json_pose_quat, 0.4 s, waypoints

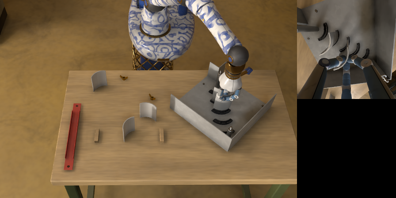R 572 275 983, -5 1 -100, 100 0 -5, 0, tips 0 -9 146, 6 4 146, -7 4 145. Base. Camera 1484 -68 2141, -62 2 -79, 2 100 1
{"arm": {"position": [0.572, 0.275, 0.983], "rotation": [0.020, -0.708, -0.706, 0.012], "gripper": 0.000, "thumb": [0.000, -0.009, 0.146], "index": [0.006, 0.004, 0.146], "middle": [-0.007, 0.004, 0.145]}, "base": [0.000, 0.000, 0.000]}

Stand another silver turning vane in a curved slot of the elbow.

{"arm": {"position": [0.572, 0.275, 0.980], "rotation": [0.026, -0.711, -0.703, 0.012], "thumb": [0.000, 0.003, 0.139], "index": [-0.002, -0.007, 0.139], "middle": [-0.001, -0.005, 0.140]}}
